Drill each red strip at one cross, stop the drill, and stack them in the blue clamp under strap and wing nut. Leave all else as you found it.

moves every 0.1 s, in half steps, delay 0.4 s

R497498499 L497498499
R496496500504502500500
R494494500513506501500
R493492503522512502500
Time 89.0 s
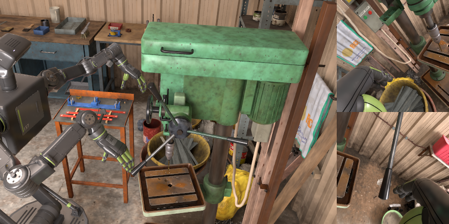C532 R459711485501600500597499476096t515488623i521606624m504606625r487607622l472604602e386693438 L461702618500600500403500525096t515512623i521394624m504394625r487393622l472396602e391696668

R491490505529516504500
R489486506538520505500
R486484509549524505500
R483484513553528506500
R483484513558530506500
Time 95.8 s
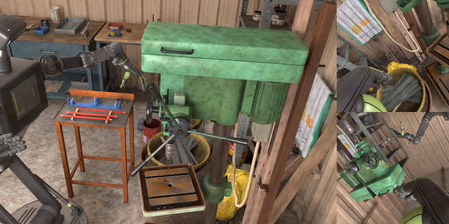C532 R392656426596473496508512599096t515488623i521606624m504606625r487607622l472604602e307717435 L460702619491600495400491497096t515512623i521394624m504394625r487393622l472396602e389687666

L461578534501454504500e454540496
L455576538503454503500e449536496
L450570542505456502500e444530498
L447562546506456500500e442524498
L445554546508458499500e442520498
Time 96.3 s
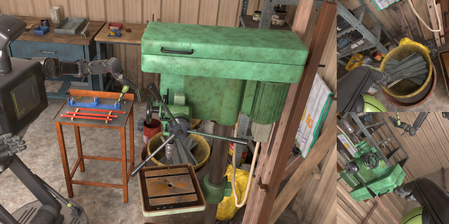C532 R392656426596473496508512599096t515488623i521606624m504606625r487607622l472604602e307717435 L453727626488599489412485456096t515512623i521394624m504394625r487393622l472396602e378701665

L445546546510460498500e444514499
L445538546509462496500e446508499
L448528543509466496500e449502500
L453522541509472496500e455500500
L459516534509476496500e461498500
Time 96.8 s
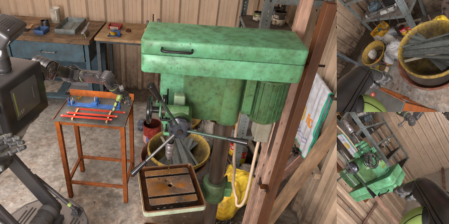C532 R392656426596473496508512599096t515488623i521606624m504606625r487607622l472604602e307717435 L441744637492599489435487425096t515512623i521394624m504394625r487393622l472396602e365707664

L466512528510482498500e470496500
L474508522508486499500e478496500
L484504515504490499500e485498499
R502500499 L492500507
hold
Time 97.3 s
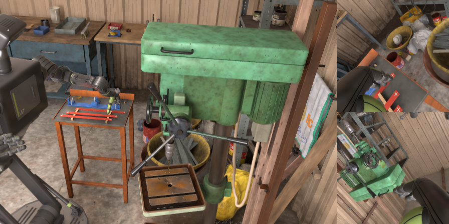C532 R392656426596473496508512599096t515488623i521606624m504606625r487607622l472604602e307717435 L428752649499600496460496408096t515512623i521394624m504394625r487393622l472396602e351708664

hold
L502500499
hold
B502501500
B508506500
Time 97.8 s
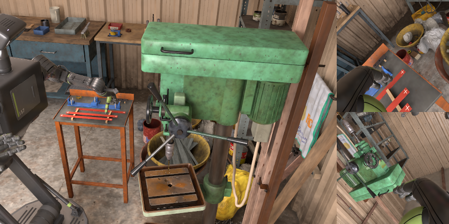C532 R392656426596473496508512599096t515488623i521606624m504606625r487607622l472604602e307717435 L424753653500600499467499406096t515512623i521394624m504394625r487393622l472396602e347708664

B516513501
L507502502501500502500 B526521502
B534527502
B541533502
B546537502
B549539502
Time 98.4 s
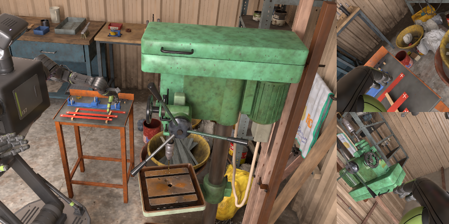C532 R398656429596472496507512599096t515488623i521606624m504606625r487607622l472604602e315717438 L430752656500600500467500405096t515512623i521394624m504394625r487393622l472396602e355708668

B550540502
L500500500 B549540502
B547538503
B544535503
B539531502
